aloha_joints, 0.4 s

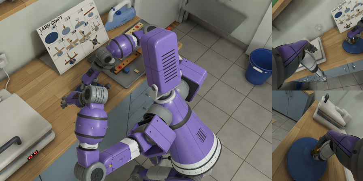R joints 128 35 -97 101 96 -49 -3, 518 7 69, 0 -1 -100, 36 93 -1, 22, tips 14 28 124, 24 65 125, 6 65 125, -10 40 61. L joints 153 73 -62 121 100 -109 50, 375 280 335, 0 0 -100, -100 0 0, 96, tips 15 12 123, 21 -106 124, 4 -106 125, -13 -107 122. Torso joints 347. Base. Camera -130 843 1465, 25 -55 -80, -86 -50 8
[2.665, 1.266, -1.089, 2.115, 1.745, -1.910, 0.872, 1.00, 0.015, 0.012, 0.123, 0.021, -0.106, 0.124, 0.004, -0.106, 0.125, -0.013, -0.107, 0.122, 2.237, 0.603, -1.698, 1.770, 1.674, -0.851, -0.056, 0.23, 0.014, 0.028, 0.124, 0.024, 0.065, 0.125, 0.006, 0.065, 0.125, -0.010, 0.040, 0.061, 0.347, 0.000, 0.000, 0.000]

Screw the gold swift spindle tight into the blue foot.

[2.673, 1.260, -1.085, 2.107, 1.747, -1.917, 0.871, 1.00, 0.015, 0.012, 0.123, 0.021, -0.106, 0.124, 0.004, -0.106, 0.125, -0.013, -0.107, 0.122, 2.368, 0.544, -1.826, 1.971, 1.136, -1.000, 1.076, 0.08, 0.016, 0.045, 0.119, 0.022, 0.054, 0.122, 0.006, 0.056, 0.122, -0.010, 0.042, 0.057, 0.345, 0.000, 0.000, 0.000]
